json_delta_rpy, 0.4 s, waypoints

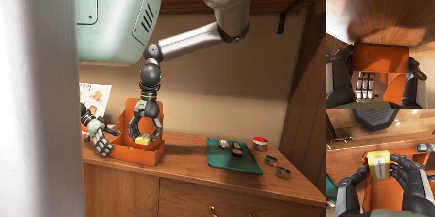R 367 -79 111, 1 6 -100, 16 98 6, 44, tips 0 -32 145, 23 29 147, 0 29 147, -23 29 147. L 440 61 38, -13 -81 -57, 99 -16 0, 122, tips 0 73 145, 23 -67 146, 0 -66 146, -23 -66 146. Base. Camera -232 -190 354, 98 8 -21, 9 -99 6

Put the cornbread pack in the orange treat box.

{"right": {"position": {"x": 24.7, "y": 51.0, "z": -2.4}, "rotation": {"roll": 4.3, "pitch": -0.5, "yaw": -0.1}, "grip": 0.23, "thumb": {"thumb_x": 0.0, "thumb_y": 8.9, "thumb_z": -2.1}, "index": {"index_x": 0.0, "index_y": -4.9, "index_z": -0.9}, "middle": {"middle_x": 0.0, "middle_y": -4.9, "middle_z": -0.9}, "ring": {"ring_x": 0.0, "ring_y": -4.9, "ring_z": -0.9}}, "left": {"position": {"x": 0.0, "y": 0.5, "z": -0.9}, "grip": 0.85, "thumb": {"thumb_x": 0.0, "thumb_y": -23.5, "thumb_z": 6.2}, "index": {"index_x": 0.0, "index_y": 18.6, "index_z": 3.0}, "middle": {"middle_x": 0.0, "middle_y": 17.2, "middle_z": 2.9}, "ring": {"ring_x": 0.0, "ring_y": 14.7, "ring_z": 2.8}}, "base": {"forward": 0.1, "left": -0.1, "turn_left": 0.0}}
